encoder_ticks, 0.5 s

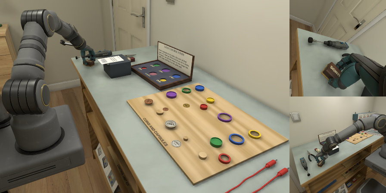R joints -69 45 -5 70 -29 37 54, 346 531 20, 1 0 -100, 85 53 1, 29, tips 13 17 104, 18 59 106, 3 59 105. Torso joints 475. Base. Camera 130 -636 456, 38 78 -50, 90 -44 0
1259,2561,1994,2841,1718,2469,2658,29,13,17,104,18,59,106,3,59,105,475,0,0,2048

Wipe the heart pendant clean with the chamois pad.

1266,2570,1997,2828,1722,2473,2651,14,14,34,100,17,48,102,3,53,103,474,0,0,2048
